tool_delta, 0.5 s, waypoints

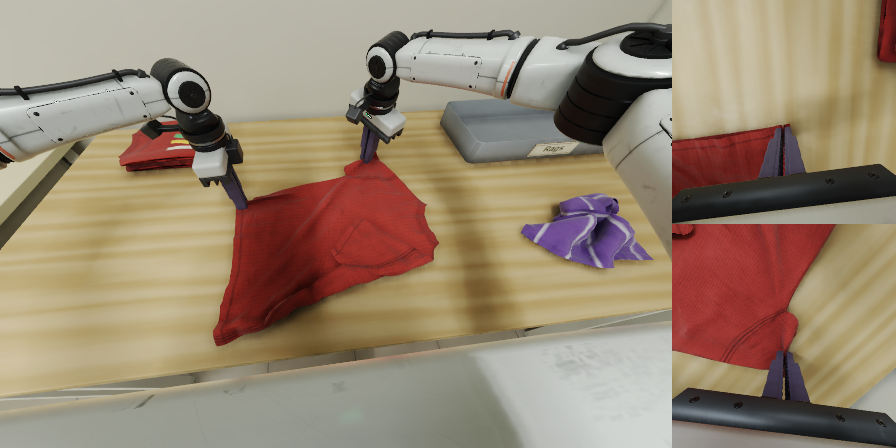R 85 406 521, -3 97 22, -64 -19 74, 5. L -227 414 361, 0 100 0, -19 0 98, 4. Base. Head -7 54. Camera 429, 0 81 58, 100 0 0

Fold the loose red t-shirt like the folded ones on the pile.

R496502501500500500501 L502502494500500500502 B500500500 E501500
